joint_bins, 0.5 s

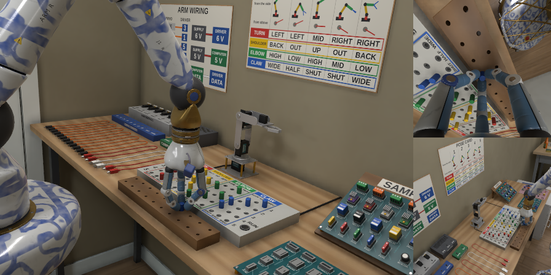R joints 2 26 -8 122 6 32 -135, 437 -59 15, 0 0 -100, -50 86 0, 10, tips 0 -13 147, 12 7 147, -11 6 147. Torso joints 502. Base. Camera -33 -687 415, 62 73 -29, 78 -63 7

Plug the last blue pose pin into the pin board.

127 121 127 127 126 136 130 0 128 137 122 117 121 120 140 122 119 128 128 128 128
